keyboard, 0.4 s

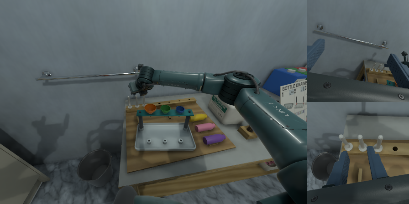R -89 318 533, -30 72 63, 89 -2 45, 32. L -368 -12 134, -10 17 98, 99 -6 11, 110. Base. Head -12 36. Camera 513, 0 59 81, 100 0 0

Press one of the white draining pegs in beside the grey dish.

R> a59 f31 w35 q5
